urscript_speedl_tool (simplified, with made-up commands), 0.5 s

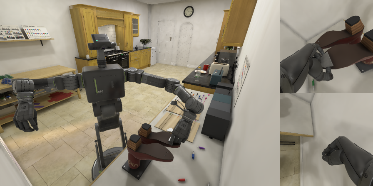R -542 452 517, 0 100 0, 36 0 -93, 0, tips 15 41 124, 21 51 126, 4 50 125, -12 51 122, -27 53 110. L 182 546 520, -16 98 11, 57 0 82, 26, tips 17 -20 106, 16 -77 108, 6 -45 63, -10 -43 56, -22 -41 51. Base. Camera 778, 0 44 90, 100 0 0

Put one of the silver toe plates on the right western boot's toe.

right: speedl(in_tool([0.000, -0.001, 0.000, 0.00, 0.00, 0.00]), a=5)
right: rq_move(254)
right: set_thumb([0.000, 0.000, 0.000])
right: set_index([0.000, 0.000, 0.000])
right: set_middle([0.000, 0.000, 0.000])
right: set_ring([0.000, 0.000, 0.000])
right: set_little([0.000, 0.000, 0.000])
left: speedl(in_tool([-0.004, 0.001, -0.002, 0.00, 0.00, 0.00]), a=5)
left: rq_move(226)
left: set_thumb([0.000, 0.000, 0.000])
left: set_index([0.000, 0.000, 0.000])
left: set_middle([0.000, 0.000, 0.000])
left: set_ring([0.000, 0.000, 0.000])
left: set_little([0.000, 0.000, 0.000])
set_base([0.000, 0.000, 0.000])
